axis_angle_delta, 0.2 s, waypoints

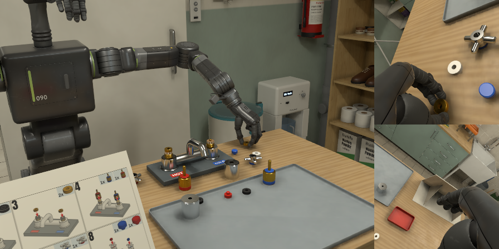R 435 39 1341, 0 0 -100, 100 0 0, 96, tips 15 -12 123, 21 106 124, 4 106 125, -13 107 122, -28 104 102. L 429 578 871, -1 0 -100, -84 -54 1, 17, tips 15 -30 125, 24 -62 126, 6 -62 125, -10 -42 57, -22 -41 51. Camera 1453 -177 1402, -84 43 -34, 46 88 -4

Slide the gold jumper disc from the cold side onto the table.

right position: 0.0 0.0 0.0
left position: 0.0 0.0 -0.6; rotation: 0.14 -0.66 0.74 0.4; gripper: 0.2; thumb: 0.0 -0.3 -0.1; index: -0.1 0.2 -0.1; middle: 0.0 0.1 -0.1; ring: 0.0 0.0 -0.1; little: 0.1 0.1 0.1
